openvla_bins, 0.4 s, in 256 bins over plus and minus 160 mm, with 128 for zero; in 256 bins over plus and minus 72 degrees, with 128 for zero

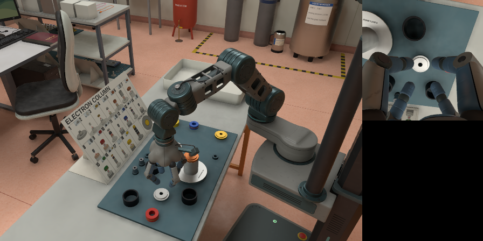R -50 190 1014, 1 80 60, -86 31 -40, 50, tips 0 -34 157, 35 0 157, 0 35 157, -35 0 157. Camera 890, 0 -80 -59

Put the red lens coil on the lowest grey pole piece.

98 182 113 128 128 128 80 128 128 128 128 128 128 128 128 128 128 128 128
